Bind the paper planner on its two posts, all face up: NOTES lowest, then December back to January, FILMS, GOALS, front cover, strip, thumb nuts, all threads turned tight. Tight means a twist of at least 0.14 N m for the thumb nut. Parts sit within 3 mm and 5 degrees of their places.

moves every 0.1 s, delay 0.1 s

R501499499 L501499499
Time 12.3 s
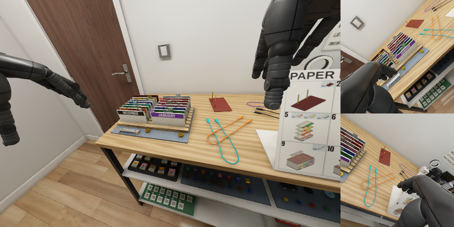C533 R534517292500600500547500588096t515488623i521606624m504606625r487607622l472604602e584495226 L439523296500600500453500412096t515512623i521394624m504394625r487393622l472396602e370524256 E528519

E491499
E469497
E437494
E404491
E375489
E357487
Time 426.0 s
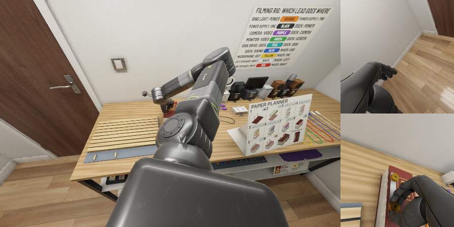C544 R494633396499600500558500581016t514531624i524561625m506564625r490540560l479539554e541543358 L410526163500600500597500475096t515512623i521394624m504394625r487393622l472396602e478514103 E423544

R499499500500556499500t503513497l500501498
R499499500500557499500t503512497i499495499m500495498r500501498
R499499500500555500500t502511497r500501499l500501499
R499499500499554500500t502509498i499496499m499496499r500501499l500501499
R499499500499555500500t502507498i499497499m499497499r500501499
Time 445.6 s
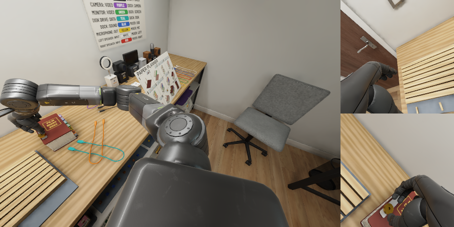C545 R368602324500600500403500524029t515525624i523569626m506569625r490540566l479539559e463573347 L380560220500600500597500476096t515512623i521394624m504394625r487393622l472396602e410545141 E423544

Re493515503 L501517500e491529506
Re493513503 L502515499e491527506
Re494510502 L502512499e492523505
R501500499e495509501 L502510499e493520505
Re496506500 L501506499e495516505
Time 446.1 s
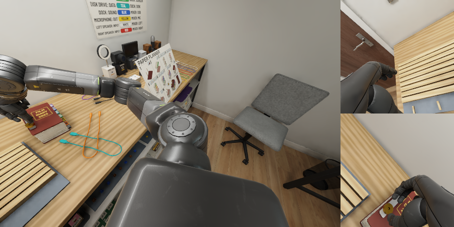C546 R373592323500600500403500525029t515525624i523569626m506569625r490540566l478539559e466569347 L385558218500600500597500476096t515512623i521394624m504394625r487393622l472396602e411547142 E423544

L501504500e496512504
L502502500e497508504
Le498505503
L501499499
hold
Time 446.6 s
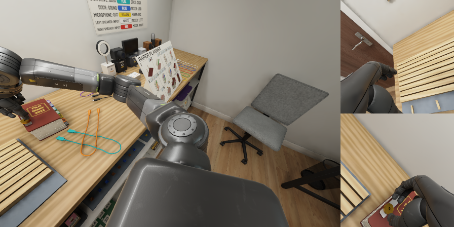C546 R375589323500600500403500525029t515525624i523569626m506569625r490540566l478539559e466568347 L387557218500600500597500476096t515512623i521394624m504394625r487393622l472396602e411549143 E423544

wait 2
Lt504498501i500498499
Lt530479502i501490496m500493499r500498499
Lt555449491i503474485m500482496r499488496l498496498
Lt556421471i505467477m500468489r497480491l494491493
Lt522410454i505472477m500463480r496468480l490485487
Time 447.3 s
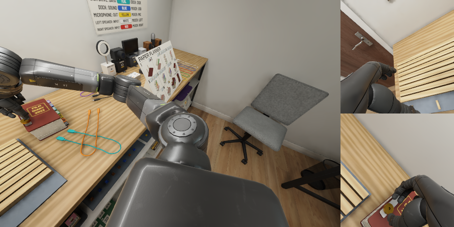C546 R375590323500600500403500525029t515525624i523569626m506569625r490540566l479539559e466568347 L387557218500600500597500476087t558482622i523379617m504382623r487386619l471394601e411549143 E423544

Lt490431460m500476485r496475482l490484485
Lm500488491l493489488
Lt488488493i500498498m500495496r499499499l497497496
Lt494502503i494517514m500515511r500507507l499500500
Lt493517510i491551527m500564519r502545520l502519513
